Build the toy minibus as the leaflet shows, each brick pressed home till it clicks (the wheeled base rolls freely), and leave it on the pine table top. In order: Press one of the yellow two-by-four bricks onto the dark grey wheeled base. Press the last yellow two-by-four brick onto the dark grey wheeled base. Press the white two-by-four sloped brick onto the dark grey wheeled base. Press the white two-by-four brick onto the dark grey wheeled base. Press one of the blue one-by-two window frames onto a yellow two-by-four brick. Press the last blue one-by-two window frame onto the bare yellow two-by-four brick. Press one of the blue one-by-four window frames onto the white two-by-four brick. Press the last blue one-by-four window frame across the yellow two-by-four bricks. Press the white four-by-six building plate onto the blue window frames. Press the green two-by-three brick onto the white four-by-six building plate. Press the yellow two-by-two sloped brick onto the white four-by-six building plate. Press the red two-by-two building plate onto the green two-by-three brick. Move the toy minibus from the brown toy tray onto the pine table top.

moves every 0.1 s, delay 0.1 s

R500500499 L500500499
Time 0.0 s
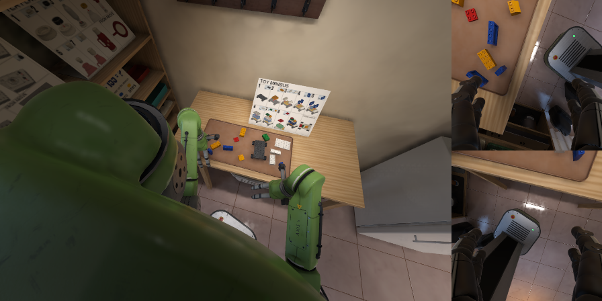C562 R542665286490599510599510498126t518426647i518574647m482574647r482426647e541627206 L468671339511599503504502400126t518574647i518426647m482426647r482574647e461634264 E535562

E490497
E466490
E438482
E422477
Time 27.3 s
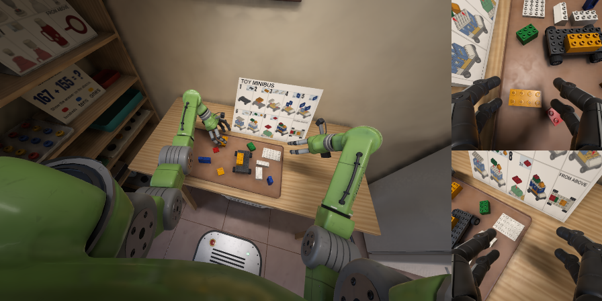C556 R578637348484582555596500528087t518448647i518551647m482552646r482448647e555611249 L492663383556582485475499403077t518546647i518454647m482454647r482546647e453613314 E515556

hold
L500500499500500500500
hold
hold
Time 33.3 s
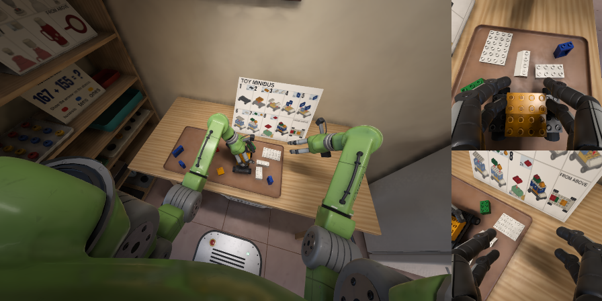C556 R577636348484582555596500528087t518448647i518551647m482552646r482448647e554610249 L523660348557582491485500401047t518531647i518469647m482463647r482537647e460626283 E515556

L500502499m500532491r500468490
L500502500m500533490r500467490
L499503499m500534490r500466489
L499503499m500535489r500465489
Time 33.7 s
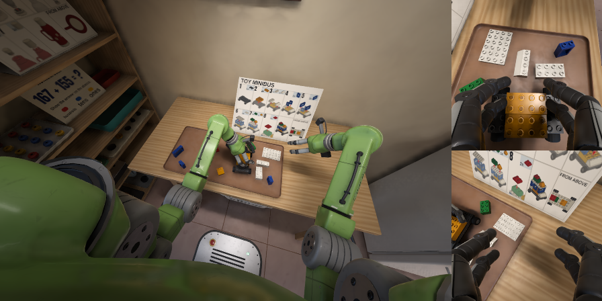C556 R577636349484582555596500528087t518448647i518551647m482552646r482448647e554610249 L523661348557582491485500401047t518531647i518469647m482463647r482537647e460626283 E515556

L499503498r500464489
L499505498m500536488r500464488
L500506498m500537488r500463488
L500508498m500538487r500462487
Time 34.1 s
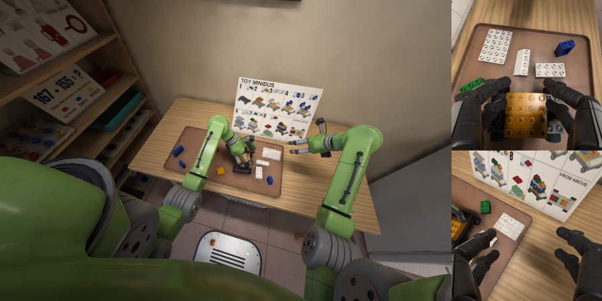C556 R577636349484582555596500528087t518448647i518551647m482552646r482448647e555610249 L523662348557582492485500401047t518531647i518469647m482463647r482536647e460626283 E515556

L499510498m500539487r500461487
L499512498m500540487
L499513497m500541487r500460487
L499512497m500541486r500459486
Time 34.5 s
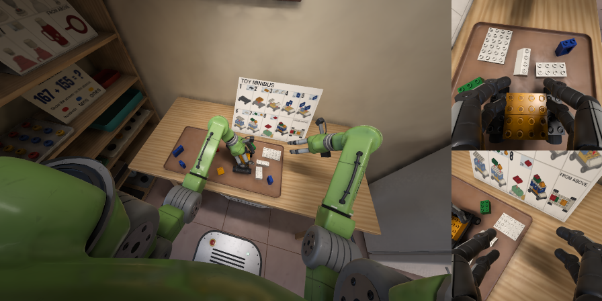C556 R577636349484582555596500528087t518448647i518551647m482552646r482448647e555611250 L523663348557582492485501401047t518531647i518469647m482463647r482536646e460627283 E515556

Lm500542486
Lr500458486
hold
hold
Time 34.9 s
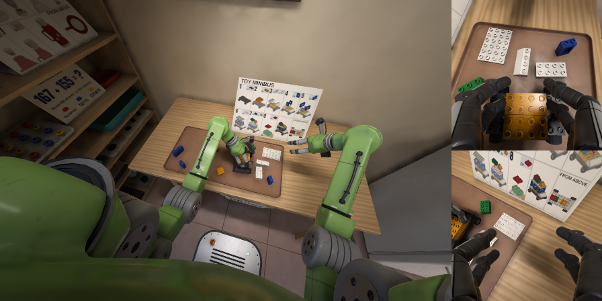C556 R577636349484582555596500528087t518448647i518551647m482552646r482448647e555611250 L523663349557582492485501401047t518531647i518469647m482463646r482536646e460627283 E515556

hold
L499508498t500503500i500496500m500540487r500461487
L500505498t500509500i500491500m500535490r500467490
L500502499t500514500i500486500m500529492r500472493
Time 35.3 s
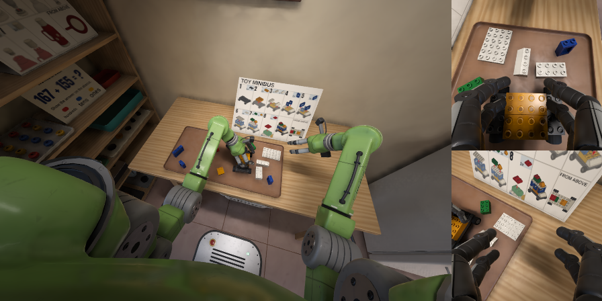C556 R577636349484582555596500528087t518448647i518551647m482552646r482448647e555610250 L523663348557582492485501401050t518533647i518467647m482463647r482536646e460627283 E515556

L500499499t500516500i500483500m500522496r500479496
Lt500512500m500519497r500482497
Lm500516497r500485497
Lm500513497r500488498
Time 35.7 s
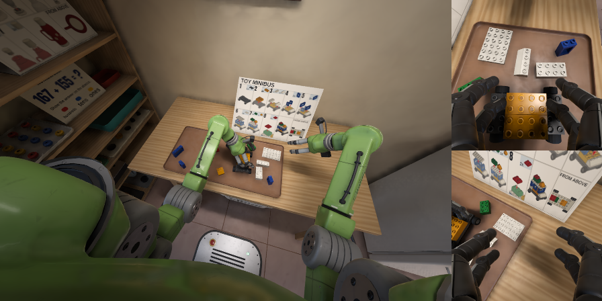C556 R577636349484582555596500528087t518448647i518551647m482552646r482448647e555610249 L523662348557582492485500401085t518551647i518450647m482463647r482537647e460626282 E515556

Lm500510499r500490499
Lm500508499r500493499
Li500499500m500505500r500496500
Lm500502500r500498500
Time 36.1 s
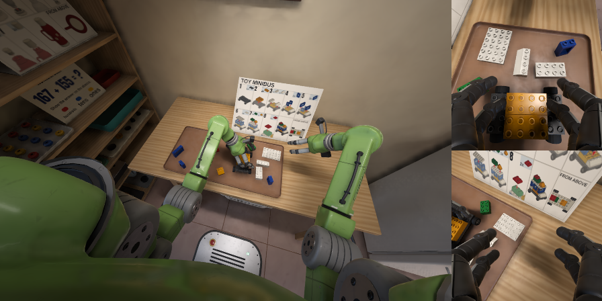C556 R577636349484582555596500528087t518448647i518551647m482552646r482448647e555610249 L523663348557582491485500401087t518552647i518449647m482462647r482538647e460626282 E515556

Lm500499500r500501500
Lm500497500r500503500
Lm500495500r500505500
Lm500492500r500508500
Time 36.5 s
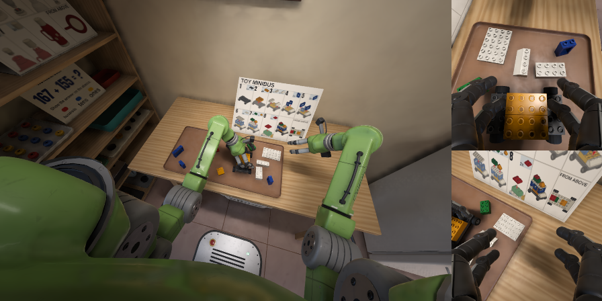C556 R577636349484582555596500528087t518448647i518551647m482552646r482448647e555610249 L523663348557582491485500401088t518552647i518448647m482460647r482540647e460626282 E515556

Lm500490500r500510500
Lm500491500r500508500
L499499499r500505500
hold
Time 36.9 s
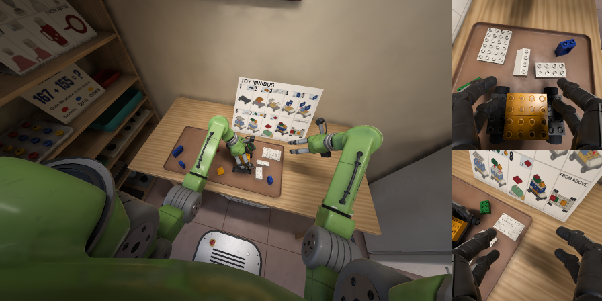C556 R577636349484582555596500528087t518448647i518551647m482552646r482448647e554610249 L523663348557582491485500401088t518552647i518448647m482450647r482550647e460626282 E515556

hold
hold
L499499499
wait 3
R493503500500503500500t500505500i500495500m500495500r500505500 L493494502500497500500
R486507501499506499500 L486487506500493500500
R476513504498510499500t500501500i500499500m500499500r500501500 L476477511500488500500
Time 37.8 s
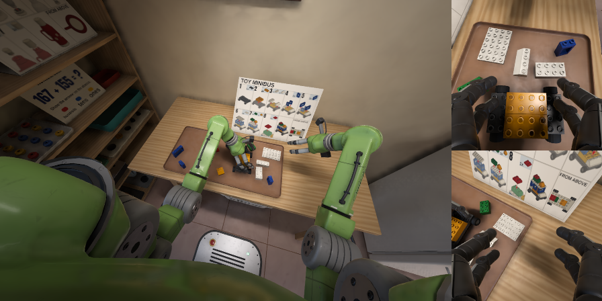C556 R577636349485582555596500526085t518449647i518551647m482551646r482449647e554611249 L522662348557582492487500401088t518552647i518448647m482448647r482551647e459626282 E515556

R468518507498514499500t500507500i500489500m500489500r500511500 L468469515500484500500
R461523504498516500500t500499500i500499500m500498500r500502500 L462464518500481500500
R458526499498517500500t500502500i500494500m500493500r500506500 L461462519500480500500
R459528496498517500500t500498500i500504500m500503500r500497500 L462464519500480500500
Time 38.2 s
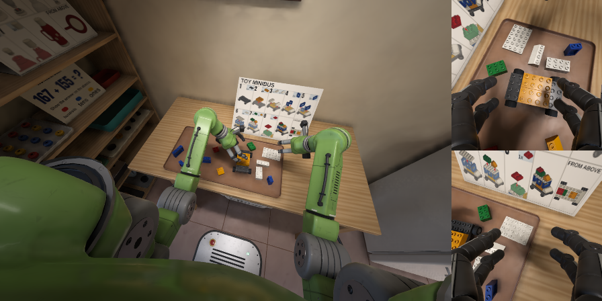C556 R565644351495584554600500509072t518455647i518543647m482543646r482457647e549613245 L510650354558582504508500400088t518552647i518448647m482448647r482551647e456623280 E515556

R460527497499517500500i500503500m500503500r500497500e494504494 L463468518500480501500e493492503
R464525498499515500500 L462476519500480501500
R469522500499513500500 L462484519500480501500
R479516500499509500500 L462493519500480500500
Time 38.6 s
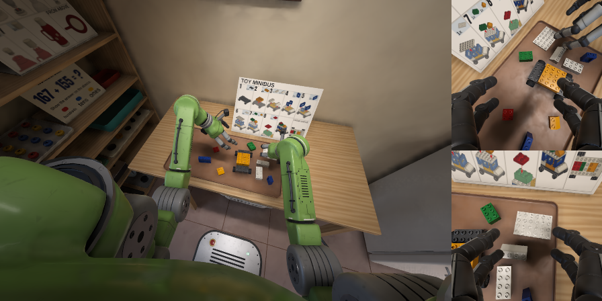C556 R549655350508585552599500485076t518453647i518546647m482545646r482454647e545616242 L494637363554582521536500407088t518552647i518448647m482448647r482551647e453619281 E515556

R486510500500506501500 L462498518501480500500
R494505499 L461500518501480501500
L462499517500480501500
L466499516500482501500
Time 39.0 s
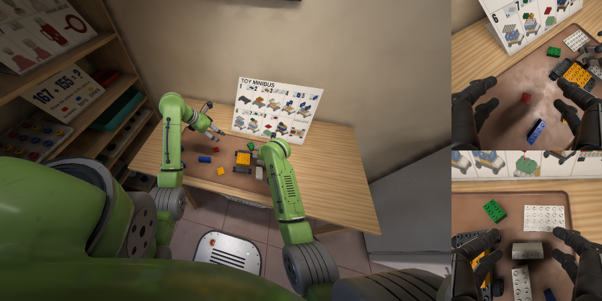C556 R543660350513586550597500475077t518453647i518546647m482546646r482454647e543617243 L478636371546582535561500421088t518552647i518448647m482448647r482551647e450619280 E515556

L471499514501485500500
L479500510501489500500
L487500505500493501500
L494499501500496501500
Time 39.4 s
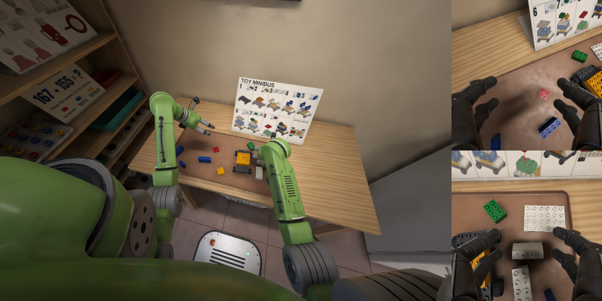C556 R543660350513586550597500475077t518453647i518546647m482546646r482454647e544617243 L466636378538582544576499435088t518552647i518448647m482448647r482551647e448619282 E515556

hold
hold
L501500499
R500500499
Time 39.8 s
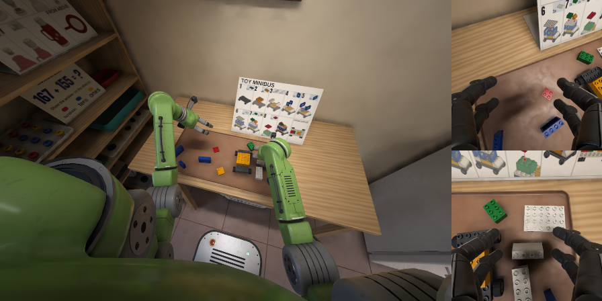C556 R543660350513586550597500475077t518453647i518546647m482546646r482454647e543617243 L464636378535582545579500438088t518552647i518448647m482448647r482551647e447619282 E515556

R500503499
R501507499e500506501 Le500499500
R501511499e500511501 Le500498500
R501515499
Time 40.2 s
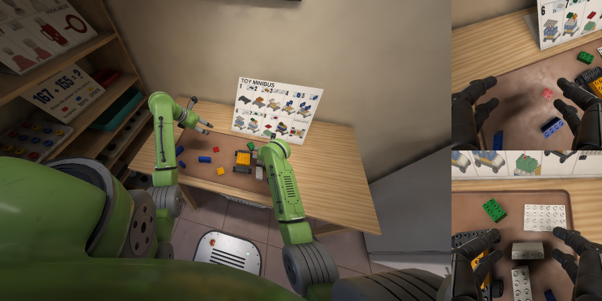C556 R543661350513586550597500475077t518453647i518546647m482546646r482454647e544617243 L464636379535582545579500438088t518552647i518448647m482448647r482551647e448619281 E515556

R500517498
R500517498500500500500t500503500i500497500m500497500r500503500
R500514499t500505500i500495500m500495500r500505500
R500510499t500505500m500495500
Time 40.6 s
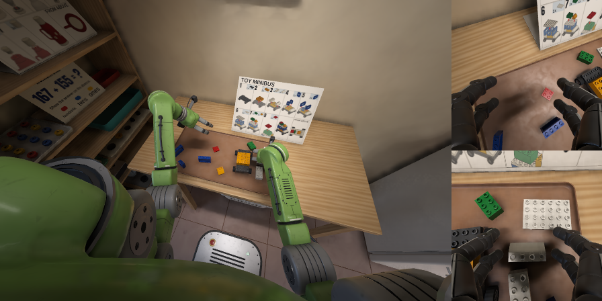C556 R543667350513586550597500475076t518454647i518546647m482546646r482454647e544620242 L464635378535582545579500438088t518552647i518448647m482448647r482551647e448618281 E515556

Rt500505500i500495500m500495500r500505500
R500501499t500505500i500495500m500495500r500505500
Rt500501500i500499500m500499500r500501500
Rt500508499i500488499m500488499r500512499
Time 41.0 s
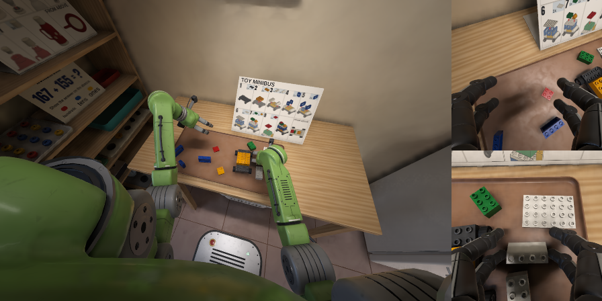C556 R543670350513586550597500475063t518461647i518540647m482539646r482460647e544621242 L464635378535582545579500438088t518552647i518448647m482448647r482551647e448618281 E515556

Rt500517497i500476495m500475495r500525495
Rt500522495i500469491m500467491r500533491
Rt500494501i500508501m500499500r500501500
hold
